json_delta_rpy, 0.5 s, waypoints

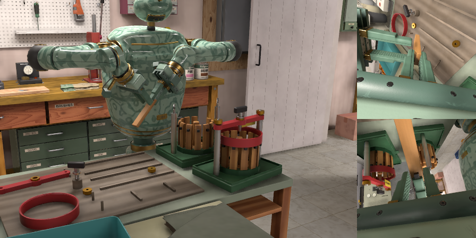R 425 -276 278, -6 67 -74, -100 -8 0, 27. L 423 -244 275, 5 -72 -69, -3 69 -72, 11. Base. Camera 1511 -1031 570, -74 62 -26, 64 77 1

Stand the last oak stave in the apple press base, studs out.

{"right": {"position": {"x": 3.6, "y": -62.4, "z": -4.4}, "rotation": {"roll": -5.6, "pitch": 1.9, "yaw": -3.4}, "grip": 0.20}, "left": {"position": {"x": 23.5, "y": 76.3, "z": 9.6}, "rotation": {"roll": 19.3, "pitch": -19.6, "yaw": -33.5}, "grip": 0.00}, "base": {"forward": 0.0, "left": -0.1, "turn_left": 0.0}}
